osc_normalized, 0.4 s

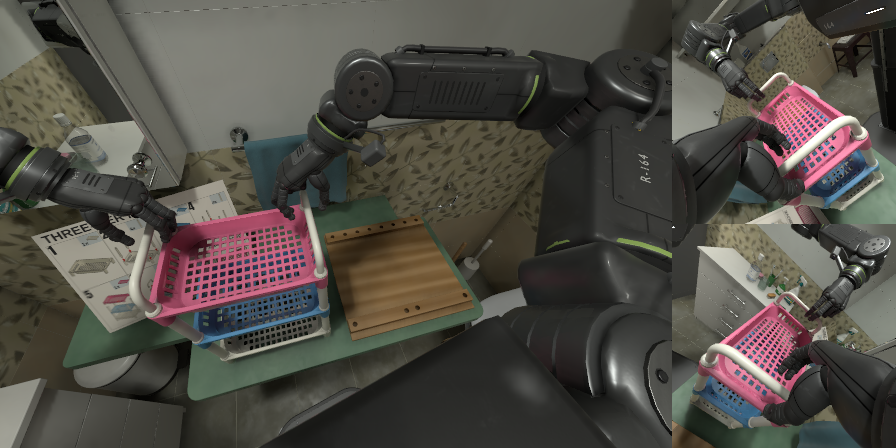R 403 -104 407, -3 -5 -100, 20 98 -6, 41, tips 13 12 105, 20 66 106, 5 66 105, -8 34 53, -18 33 48. L 448 138 407, -1 1 -100, 19 98 1, 40, tips 13 -13 105, 20 -65 105, 5 -66 105, -8 -34 55, -18 -33 48. Base. Head -25 50. Camera 124 -32 710, 58 -27 -77, -42 -91 0

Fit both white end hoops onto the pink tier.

[-0.029, 0.003, 0.299, 0.000, 0.000, 0.000, -0.01, 0.000, 0.000, 0.000, 0.000, 0.000, 0.000, 0.000, 0.000, 0.000, 0.000, -0.001, 0.014, -0.001, 0.000, 0.007, -0.028, 0.004, 0.303, 0.000, 0.000, 0.000, 0.02, -0.007, -0.001, 0.000, 0.000, 0.000, 0.000, 0.000, 0.000, 0.000, 0.000, 0.000, 0.000, -0.001, 0.000, 0.006, 0.000, 0.000, 0.000, 0.000, 0.000]
